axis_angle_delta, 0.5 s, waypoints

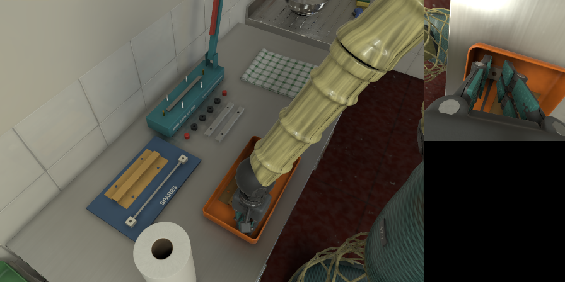R 511 -1 30, -1 0 -100, 94 -33 -1, 21. Base. Camera 520 365 832, 15 -60 -78, -97 -23 -1

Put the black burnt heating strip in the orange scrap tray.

position: 0.0 0.0 -0.4; rotation: -0.62 -0.77 0.18 0.1; gripper: 3.1
base: 0.0 0.0 0.0
